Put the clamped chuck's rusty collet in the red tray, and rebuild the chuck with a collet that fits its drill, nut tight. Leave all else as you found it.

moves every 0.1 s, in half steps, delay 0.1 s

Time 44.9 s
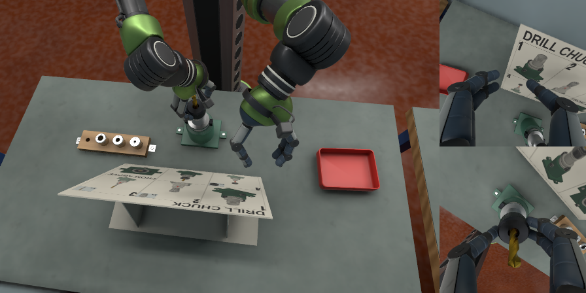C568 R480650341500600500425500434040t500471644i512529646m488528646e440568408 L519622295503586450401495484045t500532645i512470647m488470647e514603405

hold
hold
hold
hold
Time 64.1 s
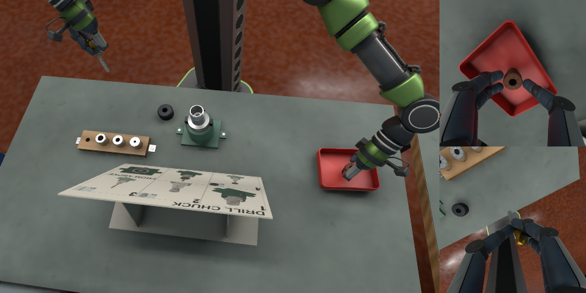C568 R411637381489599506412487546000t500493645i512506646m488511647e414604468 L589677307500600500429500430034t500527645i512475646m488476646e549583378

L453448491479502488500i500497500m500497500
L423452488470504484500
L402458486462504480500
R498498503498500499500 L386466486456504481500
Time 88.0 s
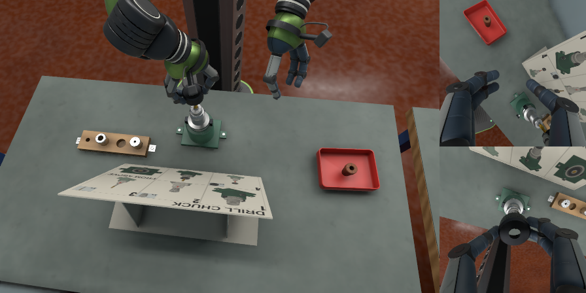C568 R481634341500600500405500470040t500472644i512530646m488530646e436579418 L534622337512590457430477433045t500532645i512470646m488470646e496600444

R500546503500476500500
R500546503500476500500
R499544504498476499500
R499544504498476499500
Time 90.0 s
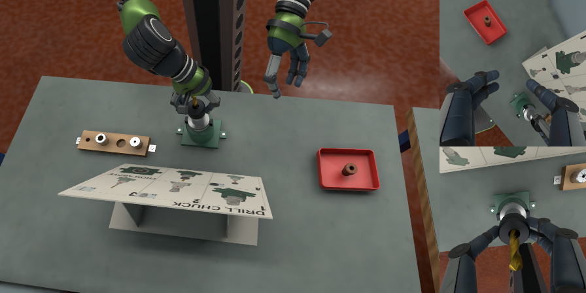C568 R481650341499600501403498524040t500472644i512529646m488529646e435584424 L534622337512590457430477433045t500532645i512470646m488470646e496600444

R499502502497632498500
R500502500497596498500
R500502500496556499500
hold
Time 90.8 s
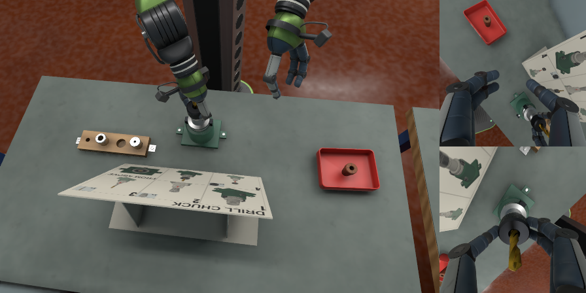C568 R481650340500600500443500582040t500472644i512529646m488529646e436590433 L534622337512590457430477433045t500532645i512470646m488470646e496600444

hold
R499502502500498500500t500515496i500487497m500487497
R499502502500496500500t500501500i500499500m500499500
R499502502500494500500t500499500i500501500m500501500
R500502503500492500500t500497500i500502500m500502500
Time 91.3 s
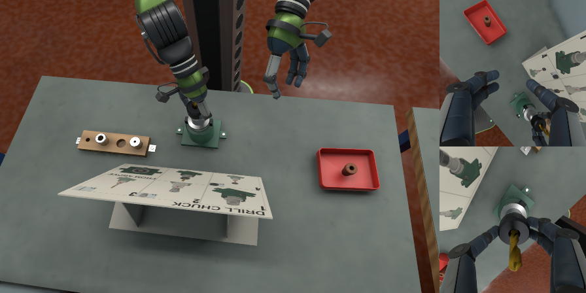C568 R481650340500600501442499581042t500471645i512531646m488530646e435590433 L534622337512590457430477433045t500532645i512470646m488470646e496600444

R500502503502484501500t500496500i500503500m500503500
R500500503503470502500
R500498503505436507500i500502500m500502500
R500498503507402511500i500501500
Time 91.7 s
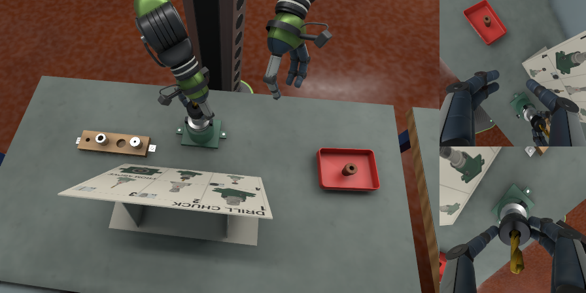C568 R481651340498600502433497574049t500467645i512534646m488533646e436590432 L534622337512590457430478433045t500532645i512470646m488470646e496600444

R502498504507378513500t500499500
R503496502506368515500t500498500m500501500
R502496504503366515500
R502496504500366516500t500498501
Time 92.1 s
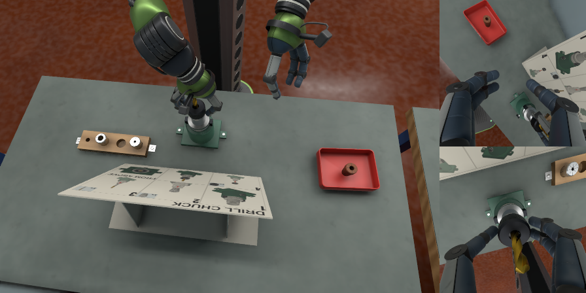C568 R481651341488599501402488516051t500466645i512534646m488534646e437583424 L534622337512590457430478433045t500532645i512470646m488470646e496600444

R502496507497366513500
R501496508496364512500
R498498509497364508500
R498498509499364504500
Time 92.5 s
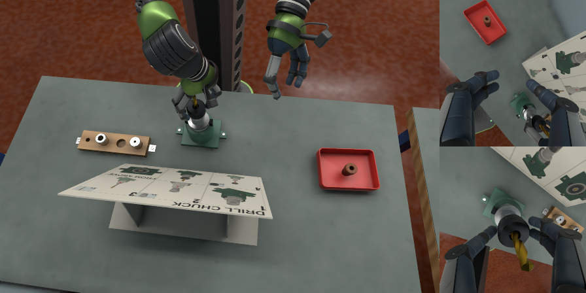C568 R481651341484598487420480443053t500464646i512534646m488534646e442576416 L534622337512590457430477433045t500532645i512470646m488470646e496600444

R496496505502366501500
R496496505502366501500
R496496505503366500500
R496498505500366500500
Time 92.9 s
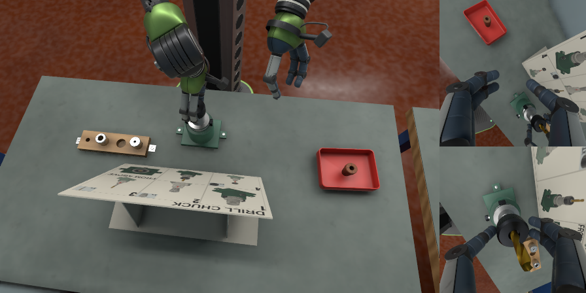C568 R480651341496598479483478404053t500464646i512534646m488534646e445570412 L534622337512590457430478433045t500532645i512470646m488470646e496600444

R496498505500366500500
R496496505500366500500
R495496503502364501500
R496496502500364503500
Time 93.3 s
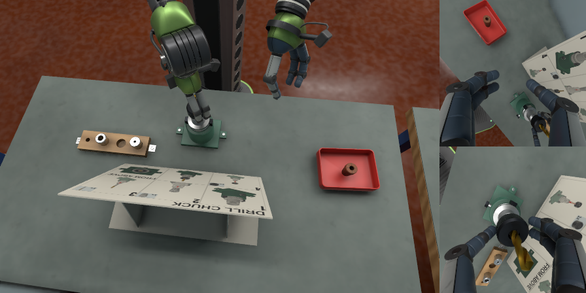C568 R480651341513598482554478419053t500464646i512534646m488534646e447568412 L534622337512590457430477433045t500532645i512470646m488470646e496600444

R496498502500364503500
R499498502499366502500
R499498502499366502500
R499498502499366502500
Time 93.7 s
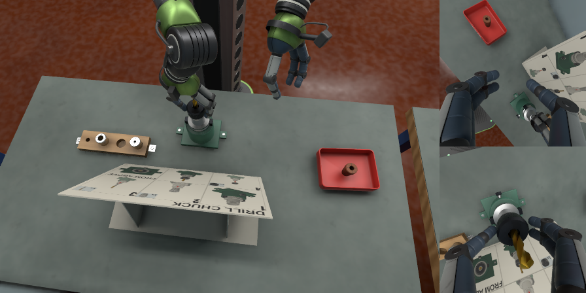C568 R480651340521598496596478480053t500464646i512534646m488534646e448571414 L534622337512590457430478433045t500532645i512470646m488470646e496600444

R497498500499364502500
R498498499499364502500
R500498500499366502500
R500498500499366502500
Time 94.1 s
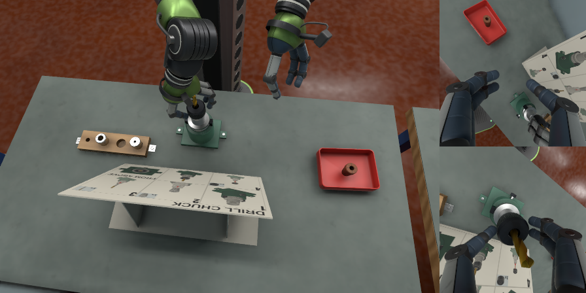C568 R480650340518598512582478553053t500464646i512534646m488534646e446576418 L534622337512590457430477433045t500532645i512470646m488470646e496600444

R502498501499366502500
R502498501498366499500
R502498501498366499500
R502496501498372499500
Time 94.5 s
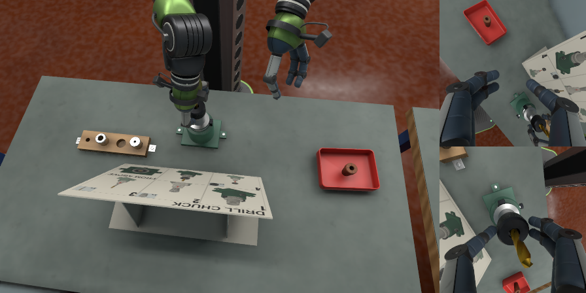C568 R481650340504598522522478595053t500464646i512534646m488534646e444580422 L534622337512590457430477433045t500532645i512470646m488470646e496600444

R502498501496408499500
R500498500498450499500
R500498500498480499500
R499498502
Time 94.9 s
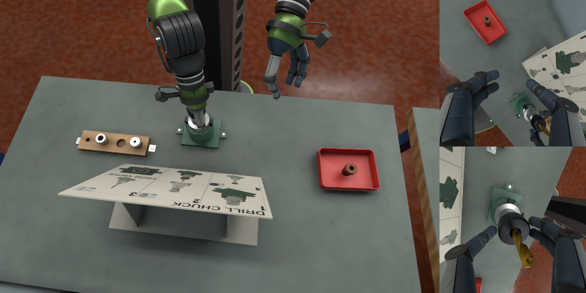C568 R481650340494598520474479594053t500464646i512534646m488534646e442581423 L534622337512590457430477433045t500532645i512470646m488470646e496600444

hold
hold
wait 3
R498498506
hold
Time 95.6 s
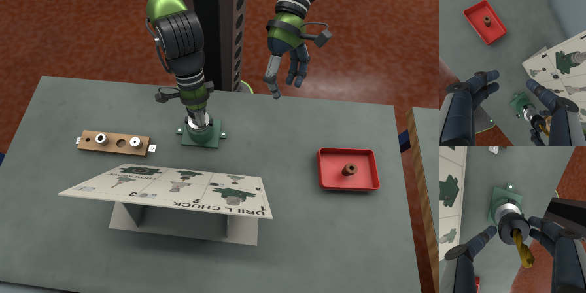C568 R481650340494598520472479594053t500464646i512534646m488534646e442581423 L534622337512590457430477433045t500532645i512470646m488470646e496600444

hold
hold
R499498504t500504500i500496500m500496500
Rt500505500m500495500
Rt500505500i500495500
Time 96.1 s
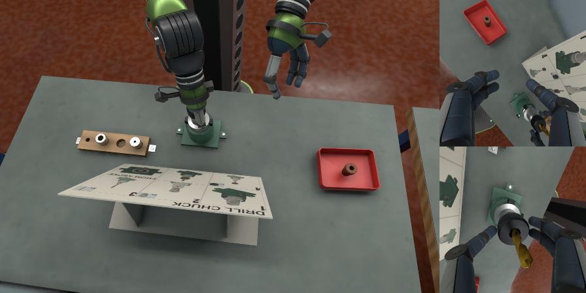C568 R480650340494598520473479594052t500465646i512534646m488534646e442582423 L534622337512590457430477433045t500532645i512470646m488470646e496600444

Rt500503499i500499500m500499500
Rt500511497i500493499m500493499
Rt500521494i500486497m500486497
R499498504500508500500t500524492i500483495m500483495
R496498505500544500500i500482496m500483496
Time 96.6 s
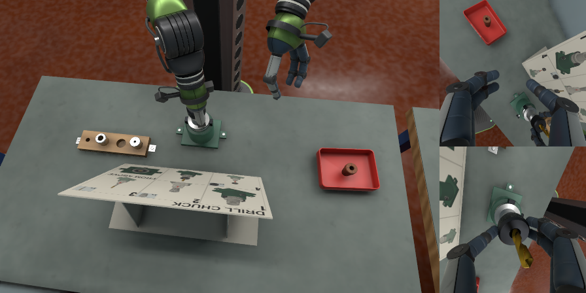C568 R481650340494598520473479594042t500469645i512529646m488529646e442582423 L534622337512590457430478433045t500532645i512470646m488470646e496600444

R496498505500588500500t500521494i500484496m500485496
R495498506500620500500t500519495i500486497m500487497
R495498506500634500500t500518495i500488497m500488497
R495498506500638500500t500517496m500489497
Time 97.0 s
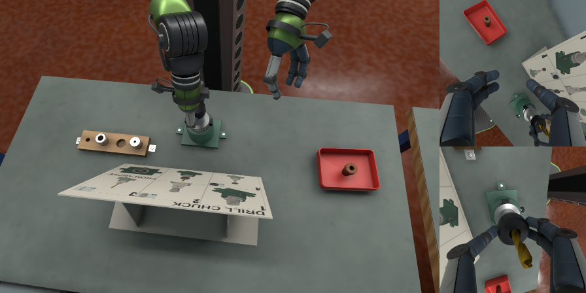C568 R480650340504598521518479596042t500469645i512529646m488528646e443581423 L534622337512590458430478433045t500532645i512470646m488470646e496600444

R495498506500640503500t500516497i500489498m500490498
R495498509500640503500i500490498
R495498509500640503500
R497498510502640501500t500515497m500491498
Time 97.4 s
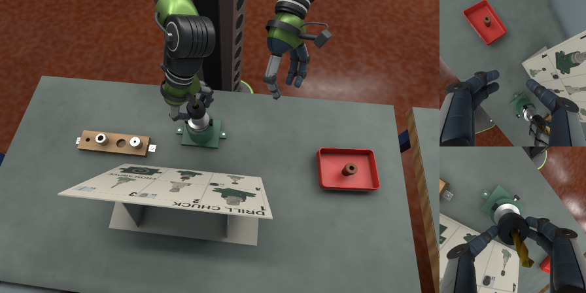C568 R480650341518598511581479554042t500469645i512529646m488528646e445578420 L534622337512590457430478433045t500532645i512470646m488470646e496600444

R497498510502640501500i500491498
R500498510502640501500t500514497m500492498
R500498510502640501500t500513497i500492498
R501498511503640500500
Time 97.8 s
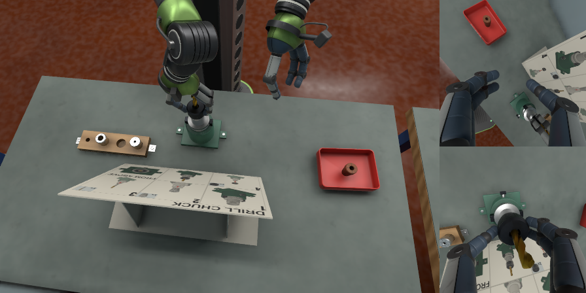C568 R480650341521598495596479480043t500469645i512529646m488529646e447573416 L534622337512590457430478433045t500532645i512470646m488470646e496600444

R503498510501640498500
R504498508501640498500
R504498508501638498500i500491498
R505498507501638498500
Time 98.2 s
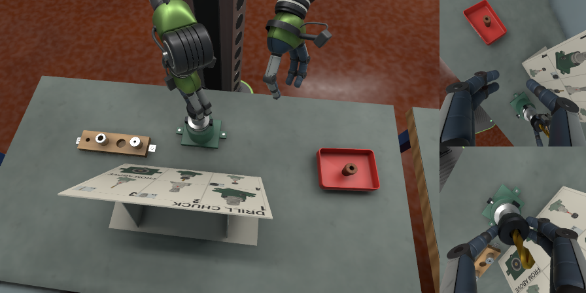C568 R480650341511598482552479417043t500469645i512529646m488529646e447569413 L534622337512590457430478433045t500532645i512470646m488470646e496600444

R505498507501638498500
R506498505501640498500
R505498504501640498500
R505498504500638497500
